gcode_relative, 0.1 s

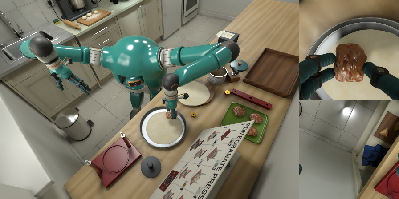R 406 -182 1157, 0 0 -100, 0 100 0, 126, tips 0 -75 146, 12 74 147, -12 74 147. L 360 286 971, -1 0 -100, 94 34 -1, 36, tips 0 27 145, 12 -26 146, -12 -26 147. Base. Camera 806 350 1658, -59 -23 -78, -21 97 -12

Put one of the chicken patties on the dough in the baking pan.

T2 G91 G1 X6.8 Y-21.1 Z-1.7 A0.0 B0.0 C0.0 S33.2
